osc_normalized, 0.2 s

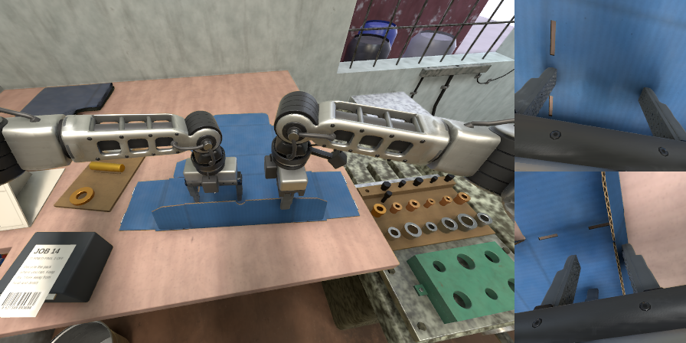R 400 -60 74, 5 0 -100, -100 -7 -5, 51. L 433 101 15, 1 0 -100, 4 -100 0, 99. Base. Head 0 49. Camera 115 0 470, 66 0 -75, 0 -100 0

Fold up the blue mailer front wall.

[0.052, 0.007, -0.044, -0.002, 0.010, -0.001, 0.36, 0.000, 0.000, 0.006, 0.000, 0.000, 0.000, -0.81, 0.000, 0.000, 0.000, 0.000, 0.000]
